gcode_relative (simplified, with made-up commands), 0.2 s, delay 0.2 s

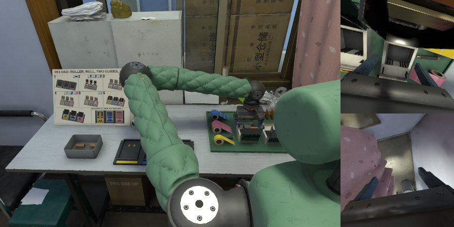R 755 -520 276, 0 0 -100, 0 -100 0, 110. L 662 -15 45, 0 1 -100, 0 100 1, 100. Base. Camera -219 263 726, 83 8 -56, 6 -100 -4

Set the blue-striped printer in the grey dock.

T2 G91 G1 X-0.3 Y0.0 Z-0.8
